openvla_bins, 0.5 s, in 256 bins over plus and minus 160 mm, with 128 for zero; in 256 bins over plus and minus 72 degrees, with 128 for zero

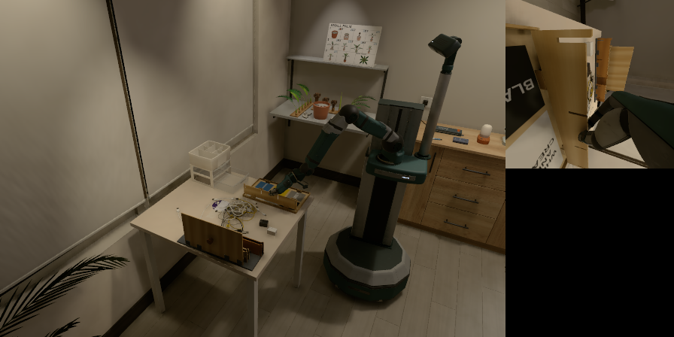R 101 135 1890, -66 35 66, -53 40 -74, 0, tips 15 38 125, 17 53 125, 7 44 65. Base. Camera 1151, 0 -86 -51

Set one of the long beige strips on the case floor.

125 132 122 128 126 127 1 128 128 128 128 128 128 128 128 128 128 128 128
